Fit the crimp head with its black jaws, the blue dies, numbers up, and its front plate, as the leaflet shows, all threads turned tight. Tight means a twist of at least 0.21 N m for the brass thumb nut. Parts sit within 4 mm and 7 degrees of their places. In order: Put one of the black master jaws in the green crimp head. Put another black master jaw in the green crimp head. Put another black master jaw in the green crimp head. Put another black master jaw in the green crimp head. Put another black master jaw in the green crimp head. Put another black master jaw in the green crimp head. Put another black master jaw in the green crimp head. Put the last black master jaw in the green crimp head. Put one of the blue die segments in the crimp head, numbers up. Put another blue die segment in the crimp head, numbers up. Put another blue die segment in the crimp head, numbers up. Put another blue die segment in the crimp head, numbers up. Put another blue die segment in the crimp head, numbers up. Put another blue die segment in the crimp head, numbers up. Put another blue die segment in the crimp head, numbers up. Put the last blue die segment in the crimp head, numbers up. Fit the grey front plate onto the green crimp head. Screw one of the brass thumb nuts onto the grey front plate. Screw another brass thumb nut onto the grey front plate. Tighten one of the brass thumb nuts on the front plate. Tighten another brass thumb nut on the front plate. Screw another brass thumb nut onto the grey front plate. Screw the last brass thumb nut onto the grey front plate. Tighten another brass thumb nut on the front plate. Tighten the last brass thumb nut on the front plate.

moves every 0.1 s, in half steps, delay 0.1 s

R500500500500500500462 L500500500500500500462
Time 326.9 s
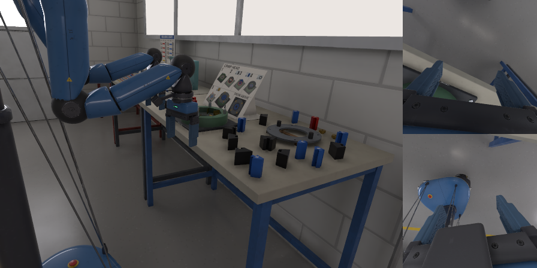C520 R486581446500600500573500432094e416547417 L446581553500600500427500568094e378539513

R508500510500494500500 L509500489500498500500
R524500526500488500500 L521502473500492500500
R541504544500480500500 L535504458500488500500
R554504558500472500500 L545506445500484500500
R562504568500466500500 L550506439500482500500
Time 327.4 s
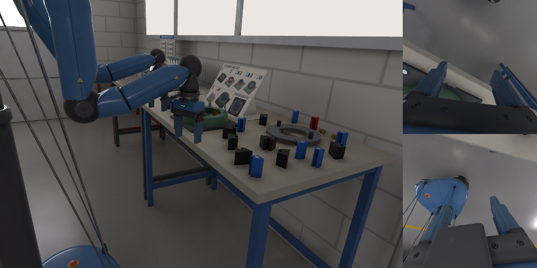C520 R494582455500600499583500444058e426547422 L453582544500600500421500561065e382538511

R568504573502464501500 L550506437500482500500
R566504572503464499500 L543504444498484499500
R563504570501466498500 L534504455498486499500
R553502560501472498500 L522502471
R541500548501478498500 L509500489
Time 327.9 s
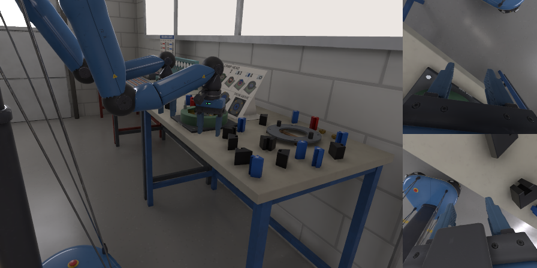C520 R512583475500600500596500473056e446544434 L464583531500600500413500550056e388535507

R525500529500486500500
hold
R500500500
hold
L498500499500498500500
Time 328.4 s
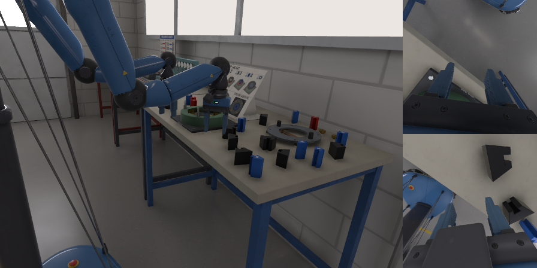C520 R515583479500600500598500479056e449542437 L464583530500600500414500550056e388535507

hold
L500500500
B503498498
B508495495
B513492492
